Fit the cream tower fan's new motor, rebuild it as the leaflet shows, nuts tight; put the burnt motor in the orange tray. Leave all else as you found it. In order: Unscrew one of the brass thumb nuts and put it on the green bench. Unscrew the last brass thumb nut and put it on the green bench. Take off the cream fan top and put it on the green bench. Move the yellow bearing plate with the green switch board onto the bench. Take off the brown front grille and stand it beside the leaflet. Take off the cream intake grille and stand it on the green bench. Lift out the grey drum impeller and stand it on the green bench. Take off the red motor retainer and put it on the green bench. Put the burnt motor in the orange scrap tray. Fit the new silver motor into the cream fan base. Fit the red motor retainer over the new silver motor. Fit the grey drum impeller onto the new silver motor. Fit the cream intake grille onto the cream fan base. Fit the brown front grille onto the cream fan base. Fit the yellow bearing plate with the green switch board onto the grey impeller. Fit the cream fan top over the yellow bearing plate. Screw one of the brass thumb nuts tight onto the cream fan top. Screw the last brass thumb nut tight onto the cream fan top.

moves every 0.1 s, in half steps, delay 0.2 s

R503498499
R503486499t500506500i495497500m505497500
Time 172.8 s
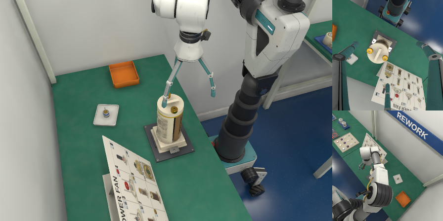C551 R516664402500600500531500405175t500404700i583548700m417548700e520556485

R503468499t500512500i490494500m510494500
R503462499t500511500i490494500m510494500
R505472498t500511500i491495500m509495500
Rt500511500i490495500m510495500
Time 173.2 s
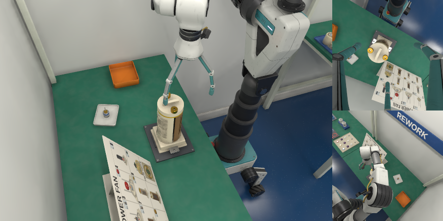C551 R516661402500600500531500405160t500414700i575543700m425543700e520556486

Rt500511500i491495500m509495500
Rt500511500i491495500m509495500
Rt500511500i491494500m509494500
Rt500511500i491494500m509494500
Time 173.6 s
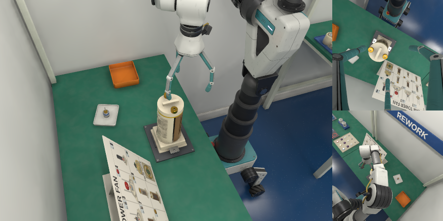C551 R516659402500600500531500405132t500428700i563536700m437536700e521555487

Rt500511500i490494500m510494500
Rt500511500i490495500m510495500
R505498498t500511500i490495500m510495500
Rt500512500i490494500m510494500
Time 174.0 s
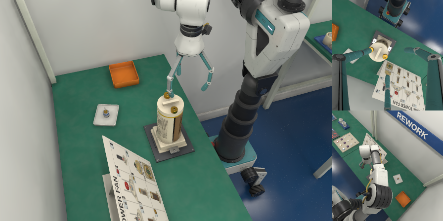C551 R516659402500600500531500405098t500445700i549528700m451528700e521555487

Rt500512500i490494500m510494500
Rt500512500i490494500m510494500
Rt500512500i489494500m511494500
R503498499t500513500i489494500m511494500
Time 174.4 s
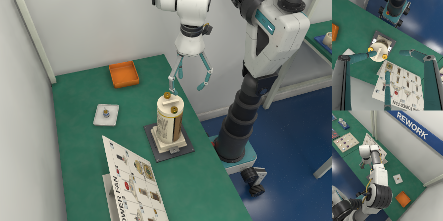C551 R517658402500600500531500405068t500461700i536521700m464521700e521555487

Rt500506500i489494500m511494500
R503496499t500505500i495497500m505497500
R503488499t500503499i498499499m502499499e497494501
R503476499t500510498i491495497m509495497e495484502
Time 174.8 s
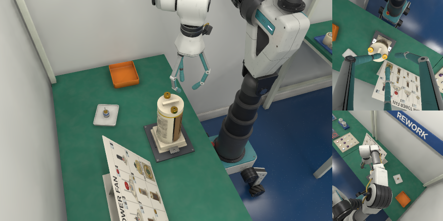C551 R517658402500600500531500405042t500473700i524514700m476514700e521555487

R504460499t500501500i499499500m501499500e495470502
R504446499i501500501m499500501e494460504
R504434499e496454505
R503436497t500498500e496452505
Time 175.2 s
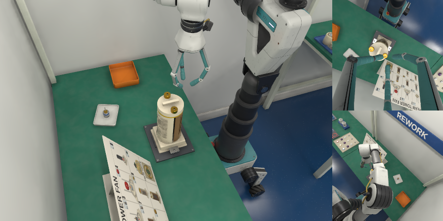C551 R517654402500600500531500405032t500478699i520511699m480511699e521553487

R503442497t500499500e495454502
R503450497e494454500
R503448499e493454502
R503448499e493452502
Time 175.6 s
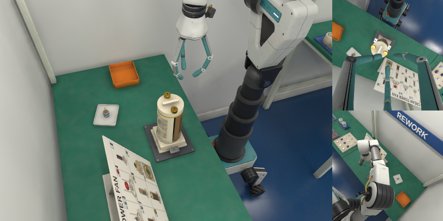C551 R517644402500600500531500405037t500475699i521512699m479512699e520544488

R503444499e495452502
R503446499e495452502
R503446499e493454502
R503448499e493454502
